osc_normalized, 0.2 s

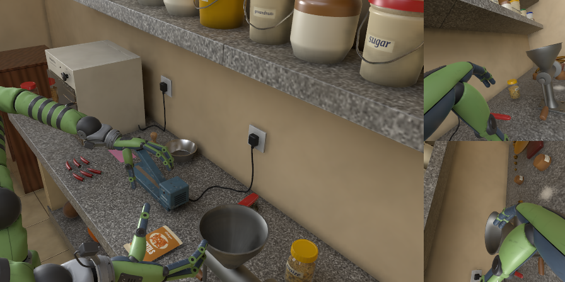R 600 50 389, 32 94 7, 87 -27 -41, 118, tips 15 -28 141, 23 110 144, 6 110 144. L 459 407 243, 56 -33 -76, -82 -8 -57, 118, tips 15 27 141, 23 -110 144, 6 -110 144. Camera 719 -507 932, -7 86 -51, 99 10 3

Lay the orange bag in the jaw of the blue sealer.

[0.000, 0.000, 0.000, 0.000, 0.000, 0.000, -1.00, 0.000, 0.000, 0.000, 0.000, 0.000, 0.000, 0.000, 0.000, 0.000, 0.002, -0.042, -0.139, 0.181, 0.056, -0.125, -1.00, 0.000, 0.000, 0.000, 0.000, 0.000, 0.000, 0.000, 0.000, 0.000]
